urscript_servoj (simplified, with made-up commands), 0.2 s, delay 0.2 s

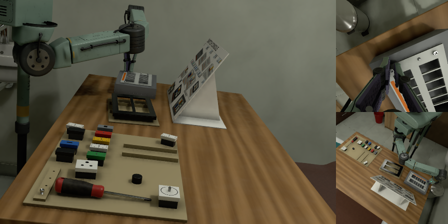R joints -47 100 -84 67 -83 99 -148, 330 619 67, 0 0 -100, 99 -14 0, 7. Torso joints 584. Base. Camera 939 -1144 454, -21 93 -29, 95 26 14
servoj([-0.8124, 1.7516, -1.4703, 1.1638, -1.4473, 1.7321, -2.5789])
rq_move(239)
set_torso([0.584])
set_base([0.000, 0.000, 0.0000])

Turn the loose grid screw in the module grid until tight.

servoj([-0.8000, 1.7728, -1.5018, 1.1706, -1.4137, 1.7139, -1.7136])
rq_move(255)
set_base([0.000, 0.000, 0.0001])
